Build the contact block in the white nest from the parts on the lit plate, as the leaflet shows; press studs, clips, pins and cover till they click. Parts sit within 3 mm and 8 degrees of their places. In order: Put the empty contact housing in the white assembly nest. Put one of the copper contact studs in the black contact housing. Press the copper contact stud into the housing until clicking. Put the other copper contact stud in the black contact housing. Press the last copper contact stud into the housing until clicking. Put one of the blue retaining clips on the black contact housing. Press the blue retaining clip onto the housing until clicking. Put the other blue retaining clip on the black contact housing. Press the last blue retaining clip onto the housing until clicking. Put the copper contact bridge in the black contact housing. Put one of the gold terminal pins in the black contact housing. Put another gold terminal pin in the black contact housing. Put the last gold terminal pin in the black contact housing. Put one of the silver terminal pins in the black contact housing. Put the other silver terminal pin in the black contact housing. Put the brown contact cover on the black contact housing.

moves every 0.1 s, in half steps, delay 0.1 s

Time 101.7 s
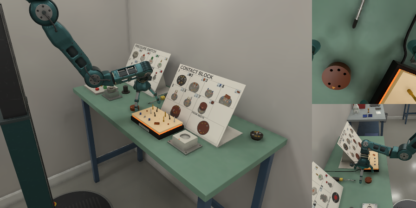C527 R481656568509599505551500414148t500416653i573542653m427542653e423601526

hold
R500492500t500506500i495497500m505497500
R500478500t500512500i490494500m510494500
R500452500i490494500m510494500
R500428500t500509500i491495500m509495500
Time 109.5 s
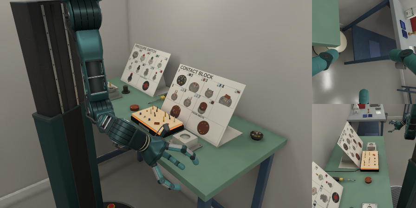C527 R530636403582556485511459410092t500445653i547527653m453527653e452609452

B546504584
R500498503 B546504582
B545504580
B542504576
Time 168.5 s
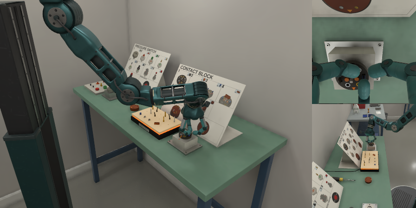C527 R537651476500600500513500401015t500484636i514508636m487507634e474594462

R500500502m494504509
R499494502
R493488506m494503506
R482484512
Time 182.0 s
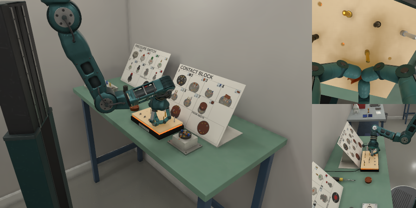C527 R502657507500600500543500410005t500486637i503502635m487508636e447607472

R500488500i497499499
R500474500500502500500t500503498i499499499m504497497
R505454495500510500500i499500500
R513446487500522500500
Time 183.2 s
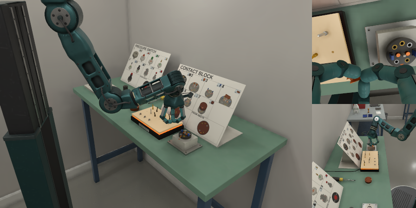C527 R521645488499600501492501400005t500486637i503501635m487507636e456604467

R551500448498534499500
R549502449500534498500
R543504457500530500500m506496496
R533510465500524500500
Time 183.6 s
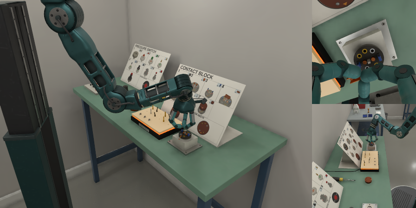C527 R531645477499600500468500405005t500486636i502501635m487507636e461602463

R518512481500514498500
R505514495500506498500
R500508500
hold
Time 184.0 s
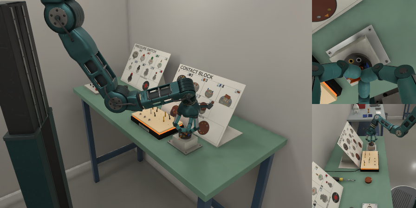C527 R533648475500600500462500408005t500486637i502501635m487507636e461602462

hold
R500506500
R500512500
R500514500
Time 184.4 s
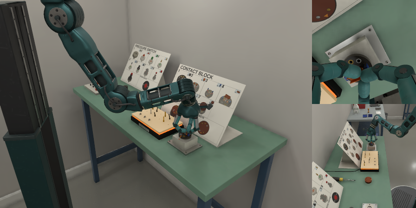C527 R533649475500600500462500408005t500486637i502501635m487507636e461602462

R500510500
R498506500
hold
hold
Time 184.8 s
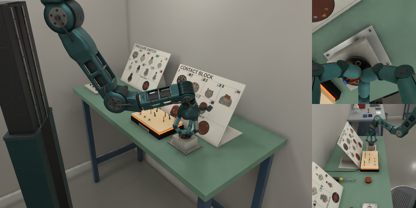C527 R533650475500600500462500408005t500486636i502501635m487507636e461602462

Rt500502499i499499499m503498498
Rt500500501i499500500m501500500
Rt500499500i501501500m499501500
Rt500498500i502501500m498501500
Rt500497499i503502500m497502500
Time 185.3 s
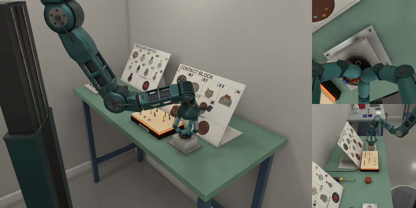C527 R533650475500600500462500408006t500485637i503502635m486508636e461602462

Rt500496500i503502500m497502500
Rt500498500i504502501m498501500
R502500500t500500501i504502501m501500500
Rt500501500
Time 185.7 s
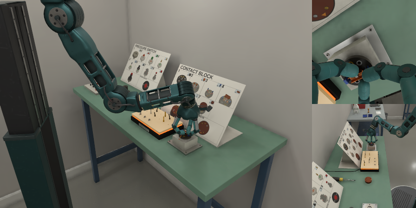C527 R533650475500600500462500408013t500482637i506503634m484509637e461602462

Ri503502502
R502496500
R500488500
R500484500
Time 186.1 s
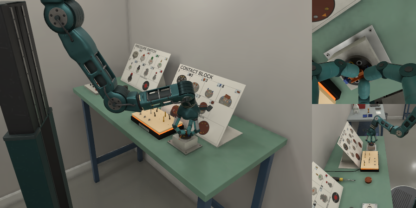C527 R533649475500600500462500408013t500483637i508505636m485509636e461602462

R500484500i505503500
R500488500i506503500
hold
hold
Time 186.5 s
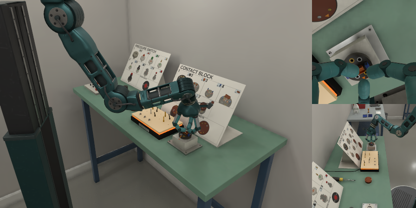C527 R533647475500600500462500408017t500483637i513508636m485509636e461602462

hold
R493500512500498500500t500503500i499499500m502499500
R484500527500496500500t500503499i498499499m502499499
R467502549500494500500t500502500i498499500m502499500
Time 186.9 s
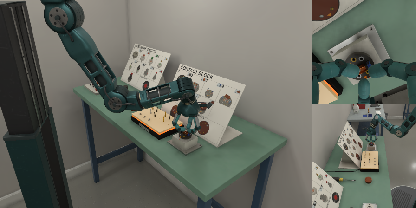C527 R532647477500600500463500407015t500485636i513508636m486508636e460602463

R453502569500492500500t500501499i498499499m502499499
R442502584498488500500t500503498i496498498m504498497
R440500591500488500500t500500501i500500501m500500501
R440502591500488500500t500500501m499500501
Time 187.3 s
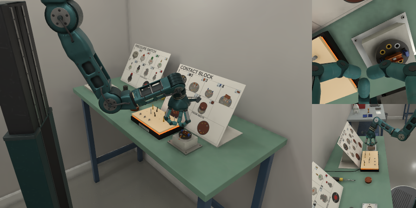C527 R520647494500600499470500405009t500487635i511506635m489506635e452606469

R441502588500490500500
R448506581500490502500
R454510567502492501500
R472518544502494500500
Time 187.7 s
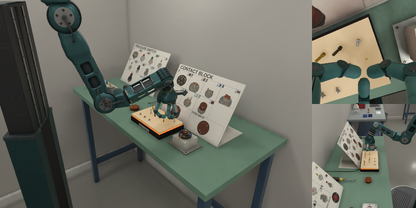C527 R509648511500600499477499403012t500486637i512507637m488507636e445608473

R485524522502496500500
R496522507
R500514500
R500508498
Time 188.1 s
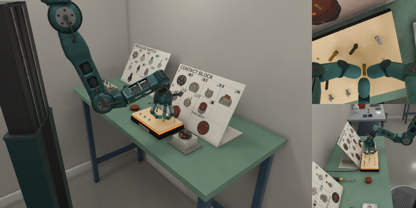C527 R508653514500600500479500402012t500486637i512507637m488507636e443608473

hold
hold
hold
Rt500505500i496497500m504498500
R502500500
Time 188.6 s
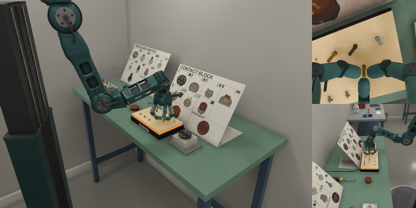C527 R507653514501600500479500402011t500487637i512507637m488507636e443608473

Rt500505500i495497500m504498500
Rt500505500i495497500m504497500
Rt500505500i495497500m504498500
Rt500501498i497499497m502499498
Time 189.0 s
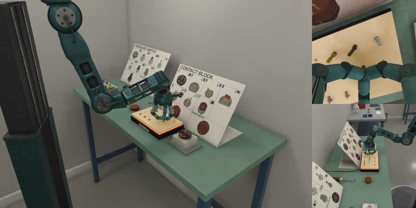C527 R508653514501600500479500402001t500492637i508504638m491505637e443608473

Rt500503495i494496493m506497494
Rt500506494i490494490m510494491
R500496500t500507494
R500488500t500507495m508495494
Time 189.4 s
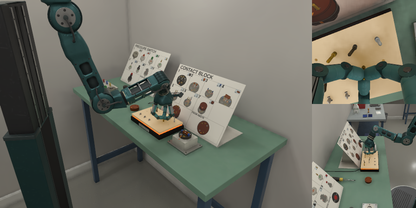C527 R508653514500600500479500402000t500492636i507504636m493504635e443608473

R500474500t500505497i493496495m505497497
R501458496
R513452478
R529460450m505497496
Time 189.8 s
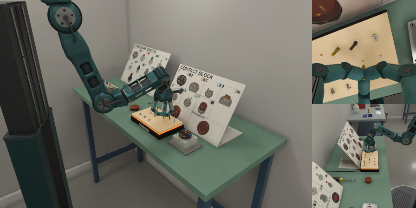C527 R508645512501600500479500402000t500492636i507504636m493504636e445608473

R541476424499498502500
R547490413
R548498408
R548500408
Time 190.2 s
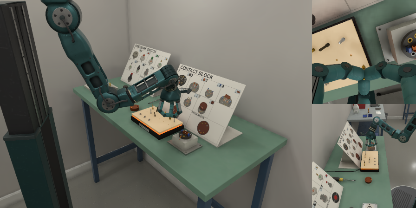C527 R518642495500600500480500402000t500492636i507504636m493504636e452606469

R547500413
R544500419
R537502431
R528508446
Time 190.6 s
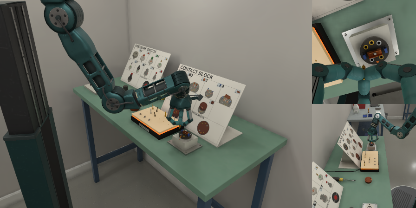C527 R527642478500600500480500402000t500492636i507504636m493504636e460603463

R517512467
R509512486
R501510498
hold
